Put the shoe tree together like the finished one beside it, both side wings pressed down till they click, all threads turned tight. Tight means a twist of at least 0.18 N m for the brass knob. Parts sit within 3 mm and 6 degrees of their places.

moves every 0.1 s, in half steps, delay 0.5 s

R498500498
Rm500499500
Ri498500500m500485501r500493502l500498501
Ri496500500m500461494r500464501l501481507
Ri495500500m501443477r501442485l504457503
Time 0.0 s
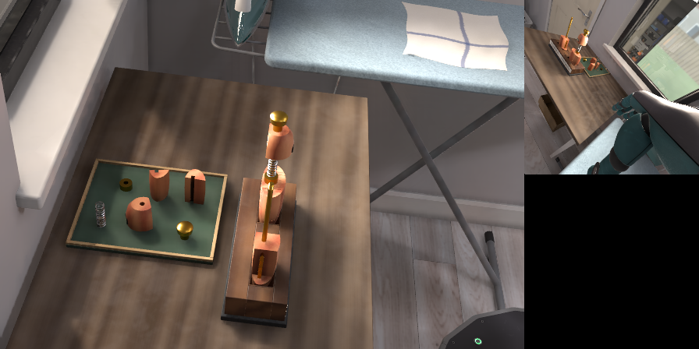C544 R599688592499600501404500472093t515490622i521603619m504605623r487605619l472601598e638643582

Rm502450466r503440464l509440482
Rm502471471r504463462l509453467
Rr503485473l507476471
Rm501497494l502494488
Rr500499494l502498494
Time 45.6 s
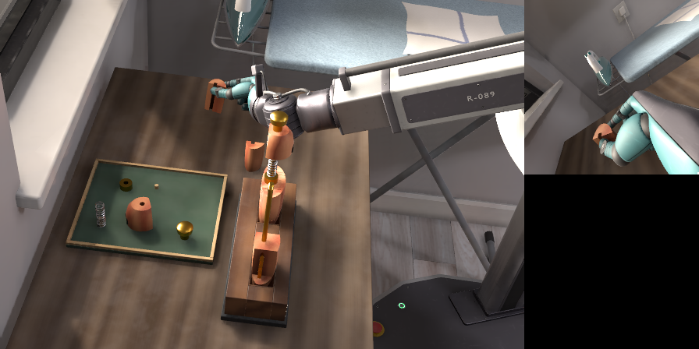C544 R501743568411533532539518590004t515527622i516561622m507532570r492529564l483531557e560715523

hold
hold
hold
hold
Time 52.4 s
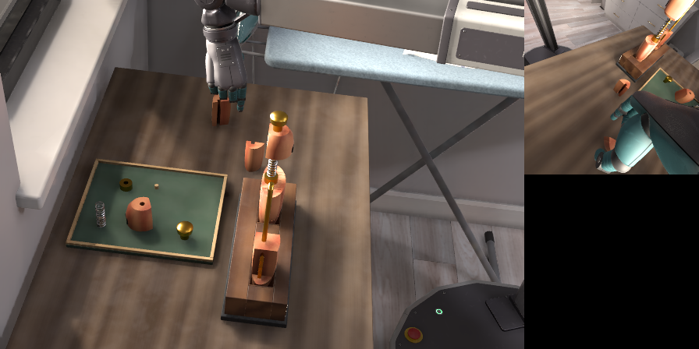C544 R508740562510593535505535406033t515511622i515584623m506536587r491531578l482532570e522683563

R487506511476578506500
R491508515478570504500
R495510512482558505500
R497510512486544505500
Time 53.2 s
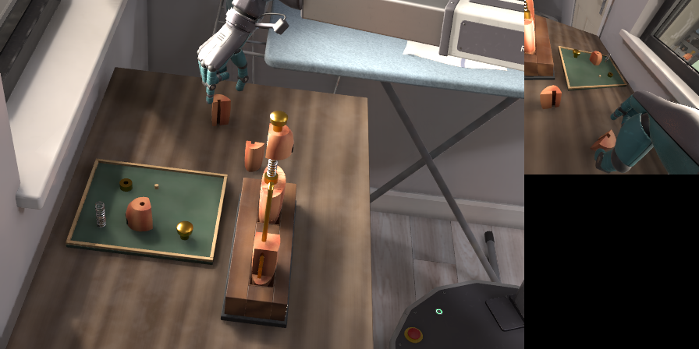C544 R502741562511599490412505452033t515511622i515584623m506536587r491531578l482532570e543689572

hold
hold
R498510500t500503500i500498500
R496522502500502500500t500504500i500496500
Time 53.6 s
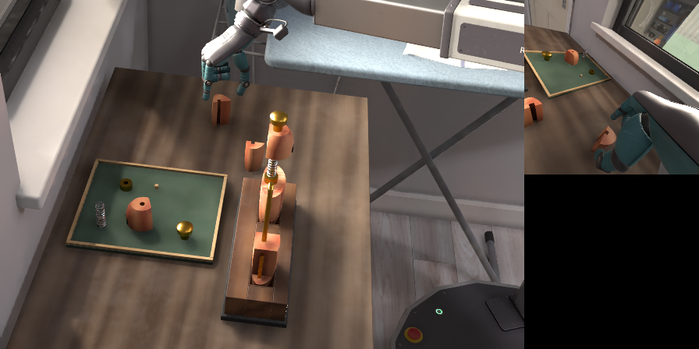C544 R502742564506598483405500469033t515511622i515584623m506536587r491531578l482532570e546690572

R496530502i500496500
R496530502t500503500i500496500
R496526500
R498520500500502500500t500502500
R500512500t500502500
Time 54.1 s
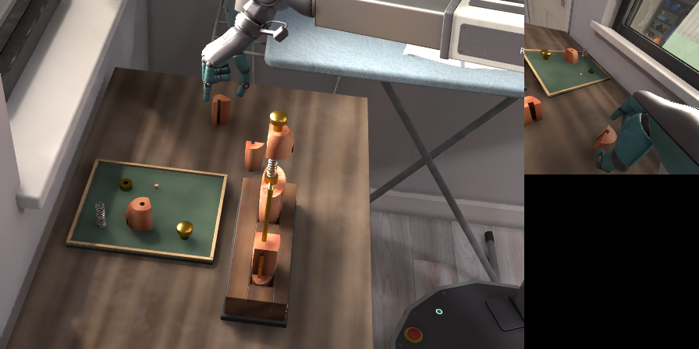C544 R502744564506598483405500470030t515513622i515581623m506536587r491531578l482532570e546692572

Rt500504500i500493500m500500499r500500498l501500500
Rt500498500i499499500m500501500r500500499l501501501
Rt500499500i499499500
Rt500499500i500503500m500500501
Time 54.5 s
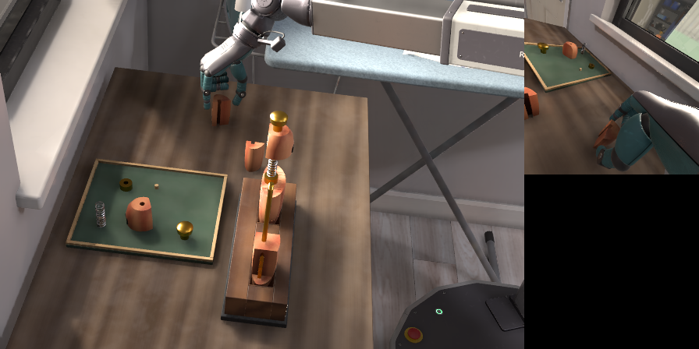C544 R501750564505598483404500471026t515516622i516578623m506536587r491531578l482532570e546697573

R498500498i500496500
Rt500504500i500492500
Rt500505500i500492500
Ri500492499
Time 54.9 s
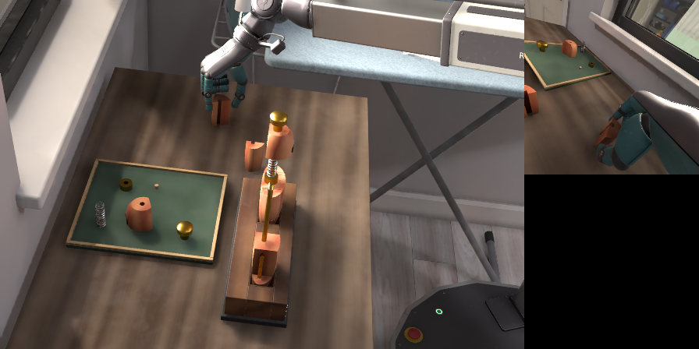C544 R501750564505598483404500471024t515517622i515575623m506537587r491532578l482532570e546698573

Rt500501500i500496500
Rt501505499i501493499m500499498r500499498l500500499
Rt501510498i502490499m500498496r500499496l501499496
Rm500498496l502499496
Rt500511498i501489498m500498496r500499496l502500496
